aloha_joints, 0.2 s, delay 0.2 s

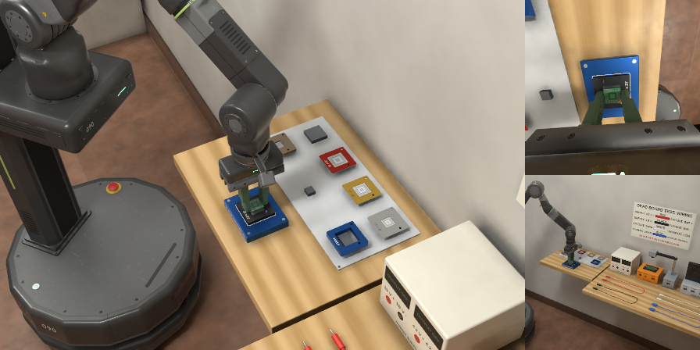R joints 8 55 77 0 48 32, 605 -141 43, 0 0 -100, -64 -77 0, 26. Torso joints 477. Camera 1037 -925 1054, -32 61 -72, 91 41 -5
[0.136, 0.959, 1.345, -0.005, 0.835, 0.562, 0.24, 0.477]

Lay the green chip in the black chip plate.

[0.136, 0.974, 1.344, -0.005, 0.821, 0.563, 0.20, 0.478]
